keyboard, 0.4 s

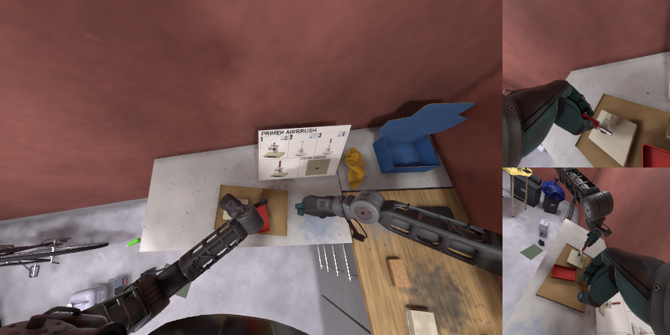R 208 699 92, -1 100 0, -98 -1 22, 21, tips 15 29 124, 23 65 125, 6 65 125, -10 40 66. L -76 805 137, 0 100 0, 78 0 -63, 6, tips 15 -36 125, 24 -57 126, 5 -58 125, -10 -43 56. Base. Head 6 69. Camera 970, 0 93 36, 100 0 0

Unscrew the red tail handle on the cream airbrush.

R> x1 L> a1 e33 z20 thumb -1 10 0 index 0 -13 -1 middle 1 -13 0 ring 0 1 5
